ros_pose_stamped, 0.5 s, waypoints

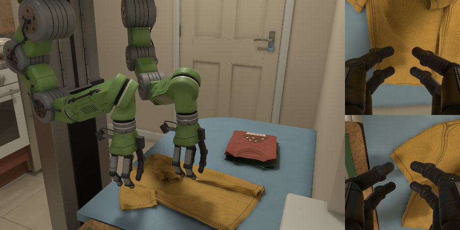R 349 -202 91, 3 0 -100, -22 98 -1, 24, tips 18 -20 146, 18 20 147, -18 20 146, -18 -20 147. L 477 -77 97, 10 1 -99, 0 100 1, 26, tips 18 21 146, 18 -20 147, -18 -20 146, -18 21 147. Base. Camera 861 -765 574, -51 78 -36, 84 55 0
right_pose: {position: {x: 0.3486, y: -0.2020, z: 0.0912}, orientation: {x: -0.110, y: 0.994, z: -0.004, w: 0.015}}
right_gripper: {position: 0.0237}
right_thumb: {thumb_x: 0.0181, thumb_y: -0.0198, thumb_z: 0.1462}
right_index: {index_x: 0.0184, index_y: 0.0199, index_z: 0.1466}
right_middle: {middle_x: -0.0184, middle_y: 0.0197, middle_z: 0.1464}
right_ring: {ring_x: -0.0184, ring_y: -0.0197, ring_z: 0.1465}
left_pose: {position: {x: 0.4771, y: -0.0766, z: 0.0965}, orientation: {x: 0.001, y: 0.999, z: 0.003, w: 0.050}}
left_gripper: {position: 0.0258}
left_thumb: {thumb_x: 0.0184, thumb_y: 0.0213, thumb_z: 0.1464}
left_index: {index_x: 0.0184, index_y: -0.0205, index_z: 0.1466}
left_middle: {middle_x: -0.0184, middle_y: -0.0203, middle_z: 0.1465}
left_ring: {ring_x: -0.0184, ring_y: 0.0208, ring_z: 0.1467}
base: {forward: 0.0000, left: 0.0000, turn_left: 0.000}

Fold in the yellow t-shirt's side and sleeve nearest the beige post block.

right_pose: {position: {x: 0.3454, y: -0.2054, z: 0.0654}, orientation: {x: 0.002, y: 1.000, z: 0.000, w: 0.002}}
right_gripper: {position: 0.0246}
right_thumb: {thumb_x: 0.0181, thumb_y: -0.0201, thumb_z: 0.1463}
right_index: {index_x: 0.0184, index_y: 0.0205, index_z: 0.1468}
right_middle: {middle_x: -0.0184, middle_y: 0.0205, middle_z: 0.1464}
right_ring: {ring_x: -0.0184, ring_y: -0.0203, ring_z: 0.1467}
left_pose: {position: {x: 0.5918, y: -0.1387, z: 0.0655}, orientation: {x: 0.000, y: 0.998, z: 0.003, w: 0.069}}
left_gripper: {position: 0.0262}
left_thumb: {thumb_x: 0.0184, thumb_y: 0.0219, thumb_z: 0.1467}
left_index: {index_x: 0.0184, index_y: -0.0211, index_z: 0.1468}
left_middle: {middle_x: -0.0184, middle_y: -0.0211, middle_z: 0.1466}
left_ring: {ring_x: -0.0184, ring_y: 0.0215, ring_z: 0.1469}
base: {forward: -0.0001, left: 0.0000, turn_left: 0.000}
